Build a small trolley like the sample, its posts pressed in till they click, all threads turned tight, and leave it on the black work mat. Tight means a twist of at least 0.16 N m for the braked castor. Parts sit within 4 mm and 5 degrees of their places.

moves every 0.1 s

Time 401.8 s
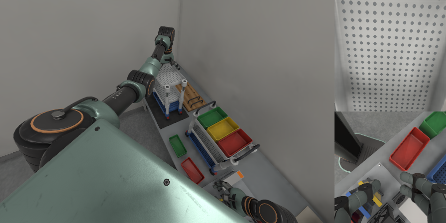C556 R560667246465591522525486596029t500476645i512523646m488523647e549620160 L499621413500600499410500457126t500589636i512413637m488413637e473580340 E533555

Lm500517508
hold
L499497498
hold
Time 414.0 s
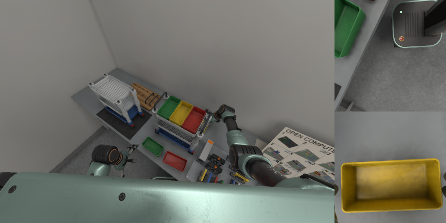C556 R576698361472594520559500581126t500412637i512587639m488587638e577618275 L448674280516599502484505401126t500602626i512398629m488399630e428620200 E503555

Rt500503502i500498502m500498502
Rt500512507i500489507m500489507
Rt500512507i500488507m500488507
Rt500503501i500497501m500497501
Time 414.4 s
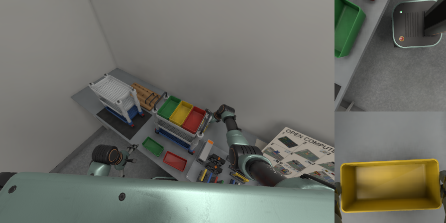C556 R576698361473594520559500581126t500417641i512581643m488582642e577618276 L448674280516599502484505401126t500602626i512398629m488399630e428620200 E503555

Rt500504502i500499500m500497501
Rt500509504i500496501m500494502
Ri500494502
Rt500510505i500492504m500492504
Ri500493503
Rt500510504
hold
R500499499
R500490499
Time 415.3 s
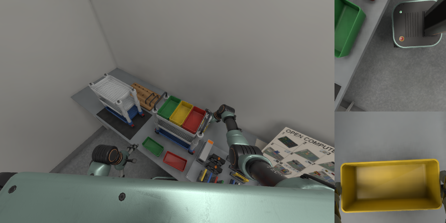C556 R576698361473594520559500581126t500419641i512581642m488582642e577618276 L448674280516599502484505401126t500602626i512398629m488399630e428620200 E503555

R500479500
R497465504500499501500
R493456508498497501500
R487450514497494502500
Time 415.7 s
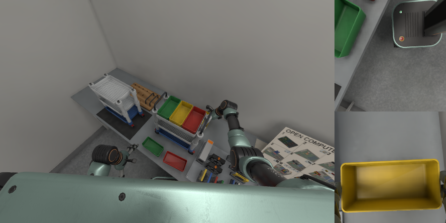C556 R574686363472594519558501582126t500419641i512581642m488582642e577618275 L448674280516599502484505401126t500602626i512398629m488399630e427620200 E503555

R481449519497493502500
R477451520497493502500
R475451521498493502500
R474452519498493502500
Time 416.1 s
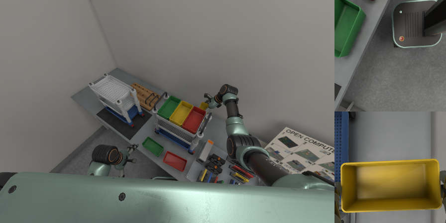C556 R567669370468594513550506586126t500419642i512581642m488582642e574611285 L448674280516599502484505401126t500602626i512398629m488399630e428620200 E503555

R473452519499494501500
R472453517499494501500
R470453516500494501500
R469453515500494500500
